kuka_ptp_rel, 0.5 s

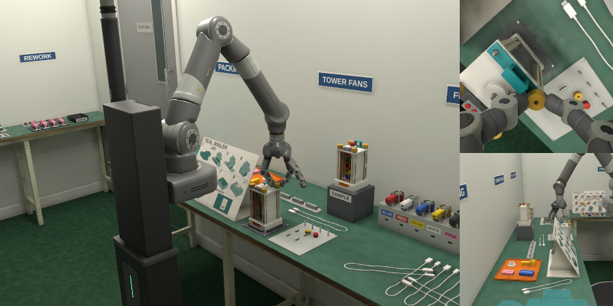R joints -18 29 -23 123 13 36 11, 500 -16 197, 0 0 -100, 75 -67 0, 16, tips 0 -21 176, 30 102 174, 0 19 178, -30 100 174. Torso joints 866. Base. Camera -709 -1259 881, 59 75 -31, 78 -63 -4

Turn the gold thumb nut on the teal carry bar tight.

PTP_REL {A1 8.37, A2 -1.37, A3 9.91, A4 0.01, A5 -9.84, A6 -1.68, A7 -28.77}
GRIP(23.8)
SET_thumb({thumb_x 0.0, thumb_y -7.9, thumb_z 2.1})
SET_index({index_x 0.0, index_y 1.0, index_z -0.3})
SET_middle({middle_x 0.0, middle_y 10.5, middle_z 2.7})
SET_ring({ring_x 0.0, ring_y 1.4, ring_z -0.5})
